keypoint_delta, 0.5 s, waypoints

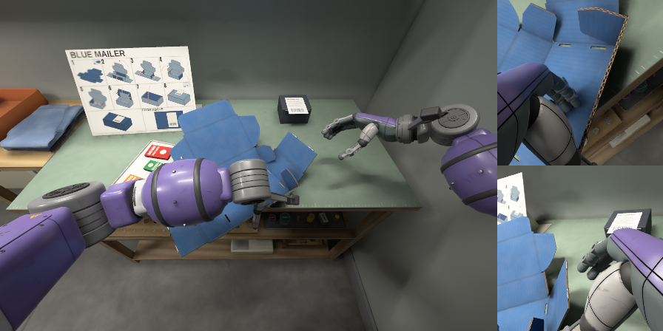R 233 358 381, -75 65 -15, -20 0 98, 75, tips 15 2 124, 21 92 125, 4 91 126, -13 92 122. L 23 491 251, -3 97 -22, -11 -22 -97, 81, tips 15 2 124, 20 -92 125, 3 -95 124, -12 -90 122. Base. Head 0 50. Camera 518, 0 77 64, 100 0 0

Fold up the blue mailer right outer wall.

R449499541528525504516519492t500501500i500500500m500500500r500500500 L500508502500497499500499489t500497501i501499501m501500501r500500500 B500500500
